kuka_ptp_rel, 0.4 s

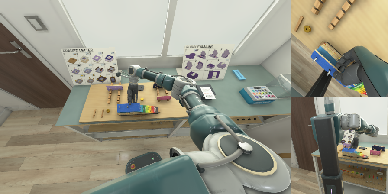R joints 60 24 -73 62 95 -93 46, 479 -29 879, -88 30 -36, 41 10 -91, 5, tips 16 37 125, 21 58 125, 4 58 125, -13 54 122, -28 57 109. Torso joints 756. Base. Head -18 56. Camera 122 -25 1465, 53 -17 -83, -31 -95 0

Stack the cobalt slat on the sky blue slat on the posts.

PTP_REL {A1 4.54, A2 7.63, A3 -1.35, A4 12.83, A5 -6.26, A6 4.83, A7 6.91}
GRIP(5.2)
SET_index({index_x -0.9, index_y -1.0, index_z -0.8})
SET_ring({ring_x 0.0, ring_y 2.5, ring_z 0.0})
SET_little({little_x -0.1, little_y 3.7, little_z 0.0})
